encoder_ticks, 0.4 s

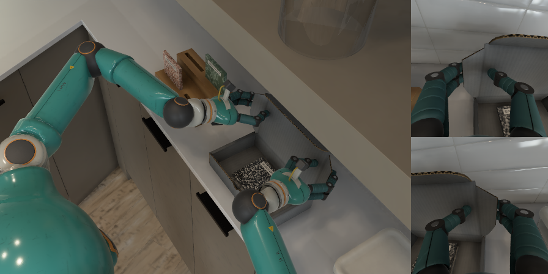R joints 90 60 -45 120 22 -78 160, 653 -122 143, 95 12 -29, 11 -99 -5, 32, tips 0 -24 145, 12 24 147, -12 27 148. L joints 112 68 -73 119 -151 70 -2, 656 114 142, 94 -13 -33, -11 -99 6, 32, tips 0 23 145, 12 -24 147, -12 -27 147. Torso joints 386. Base. Camera 91 -538 1002, 35 56 -75, 85 -53 0
3069,2725,1538,3417,2302,1161,3872,32,0,-24,145,12,24,147,-12,27,148,3324,2818,1216,3406,327,2845,2025,32,0,23,145,12,-24,147,-12,-27,147,386,0,0,2048

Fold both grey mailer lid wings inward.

3117,2578,1535,3383,2225,916,3845,29,0,-24,146,12,22,146,-12,20,145,3389,2695,1197,3363,377,3064,2044,13,0,21,145,12,-19,146,-12,-21,146,385,0,0,2048
